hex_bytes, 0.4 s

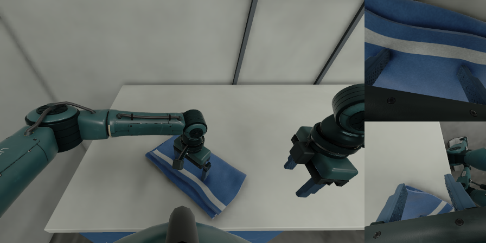R 274 356 194, 0 100 0, -9 -1 -100, 60. L 28 491 310, -1 100 2, -74 -2 67, 108. Base. Head 0 42. Camera 1333, 0 67 74, 100 0 0

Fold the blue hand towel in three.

8008008008008008007438607B77F480481358604A800800800800800
